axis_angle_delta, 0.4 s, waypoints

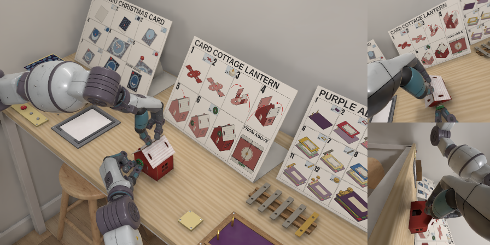R 699 11 68, 88 25 -41, -8 92 38, 0, tips 21 47 153, 25 67 156, 9 54 87. L 779 23 124, 3 -14 -99, -99 -15 -1, 3, tips 21 -41 153, 24 -74 155, 9 -54 93. Base. Camera 150 -786 1006, 53 57 -63, 73 -68 0

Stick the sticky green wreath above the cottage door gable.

right position: 1.4 0.4 -0.1; rotation: 0.27 0.91 -0.33 2.1; gripper: 0.0; thumb: 0.1 0.2 -0.1; index: 0.0 -0.3 -0.1; middle: 0.0 0.0 0.0
left position: 0.0 0.0 -0.4; rotation: 0.64 0.71 -0.29 0.1; gripper: 0.4; thumb: -0.1 0.2 0.1; index: 0.0 -0.1 0.0; middle: 0.0 0.0 0.0
base: 0.0 0.0 0.0
